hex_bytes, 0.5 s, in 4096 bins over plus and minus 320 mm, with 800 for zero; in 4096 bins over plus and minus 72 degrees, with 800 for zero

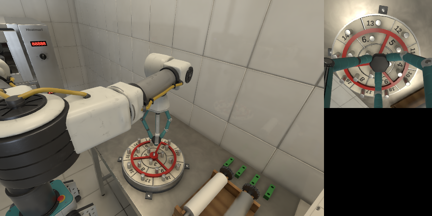R 5 429 478, 1 100 1, 90 -1 -44, 31, tips 0 -19 199, 20 12 199, -19 12 200. Base. Camera 543, 4 51 86, 100 -7 0

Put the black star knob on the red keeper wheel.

79880D8508007FA713E8F800800800800800800800800800800800800
